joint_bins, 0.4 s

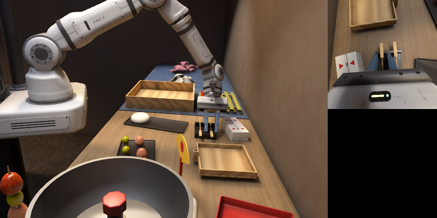R joints 3 56 88 -43 57 -41, 611 -159 30, -22 -56 -80, -93 37 0, 26. Torso joints 546. Camera 222 -904 411, 25 90 -35, 97 -26 3

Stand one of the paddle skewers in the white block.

128 128 128 128 127 128 0 128
